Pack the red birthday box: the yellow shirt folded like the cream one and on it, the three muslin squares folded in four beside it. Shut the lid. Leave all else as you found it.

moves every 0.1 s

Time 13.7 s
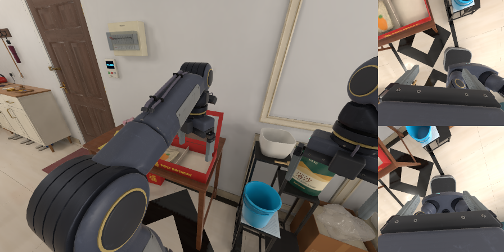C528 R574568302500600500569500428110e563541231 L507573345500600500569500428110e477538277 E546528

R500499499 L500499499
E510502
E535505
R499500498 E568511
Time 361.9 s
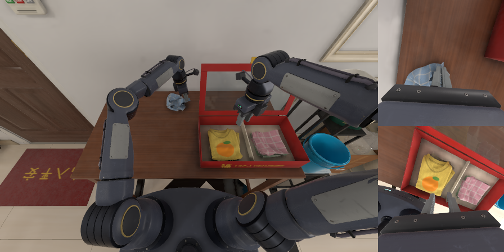C554 R555611336500600500587500550030e590538268 L499646405523597504516500401002e445587335 E500554

L486477492500491496500
L485475491500490496500
L485475491501490496500
L483474490502489496500e473482485
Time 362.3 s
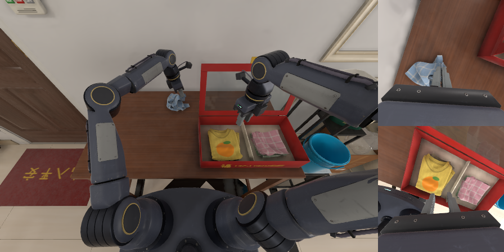C554 R555611336500600500587500550030e590538268 L493636402527596509530500405002e434578330 E500554

L483474489502488495500e472483483
L482473488503487495500
L482473487503486495500
L481472486502486495500
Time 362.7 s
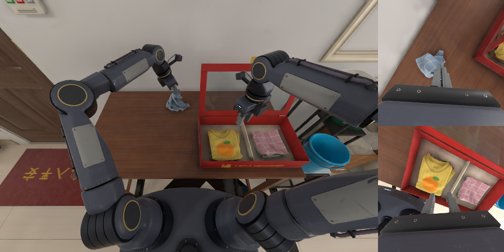C554 R555611336500600500587500550030e591538268 L485625397531593519548502412002e423569321 E500554

L481471485502486495500
L481470485503485495500
L482470484503485495500
L482469482504485495500
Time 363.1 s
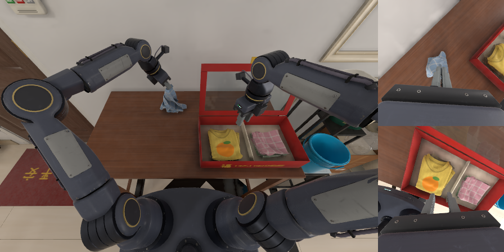C554 R555611336500600500587500550030e591538268 L477612391533590530566501425002e415558308 E500554

L482469481505486496500
L482469481505486496500
L482469480505485496500e495479459
L483470480505486497500
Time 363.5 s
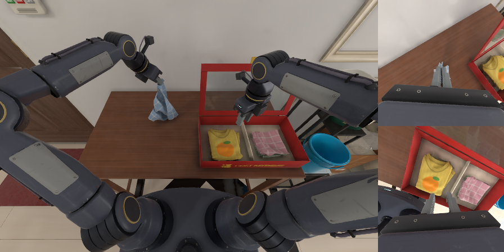C554 R555611336500600500587500550030e591538268 L470599383531585543581501441002e412548290 E500554

L484471480505487497500
L486472480504487497500
L486474480504487496500
L488476482504488497500
